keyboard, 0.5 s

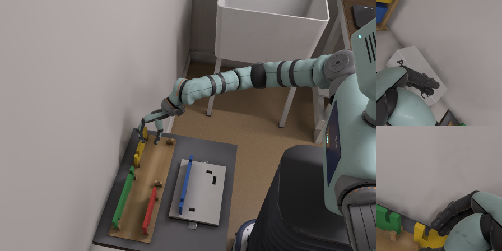R -89 920 702, -9 81 -58, -99 0 15, 27, tips 13 20 104, 18 59 105, 3 59 105. L 24 768 228, -48 15 86, 75 -44 49, 81, tips 13 10 103, 18 -89 104, 3 -89 105. Base. Camera 1032, 3 77 64, 100 -4 0

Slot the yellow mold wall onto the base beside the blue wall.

R> a28 f13 w27 e1
